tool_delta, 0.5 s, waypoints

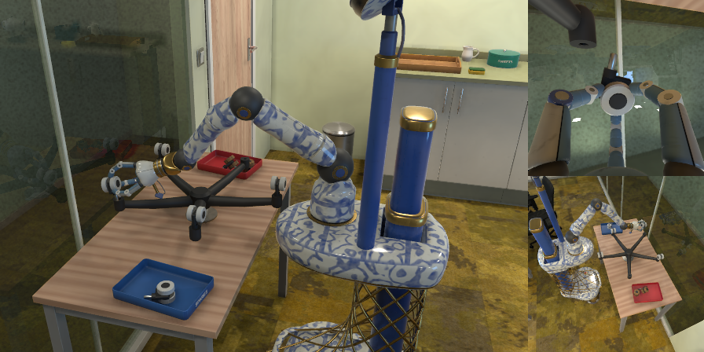R -483 760 1495, -93 36 1, -20 -50 -84, 42, tips 0 -27 145, 25 15 146, -27 16 146. Base. Camera 967, 0 44 90, 100 -1 0

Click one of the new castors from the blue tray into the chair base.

R491470499497481466485t500527486i464479476m537481477 B500500500
